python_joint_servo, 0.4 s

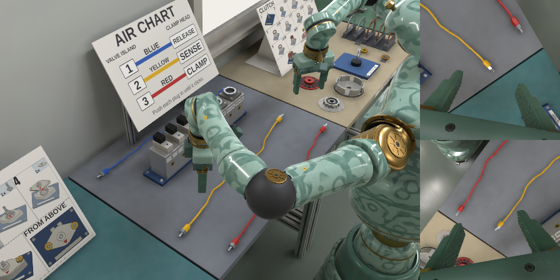R joints 119 22 -95 115 -107 106 -88, 382 -58 260, 3 -5 -100, 57 82 -2, 75. L joints 136 74 -127 109 131 -107 105, 426 415 218, 1 4 -100, -63 78 2, 75. Torso joints 322. Base. Camera -87 1030 1043, 47 -59 -66, -79 -62 0
right.servo_j([2.071, 0.393, -1.666, 1.999, -1.861, 1.853, -1.543])
right.gripper.move(0.075)
left.servo_j([2.380, 1.289, -2.216, 1.908, 2.292, -1.860, 1.831])
left.gripper.move(0.075)
torso.move(0.322)
base.move(0.000, 0.000, 0.000)

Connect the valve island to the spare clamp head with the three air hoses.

right.servo_j([1.961, 0.437, -1.771, 1.930, -1.986, 1.792, -1.363])
right.gripper.move(0.057)
left.servo_j([2.174, 1.281, -2.137, 1.859, 2.150, -1.742, 2.061])
left.gripper.move(0.057)
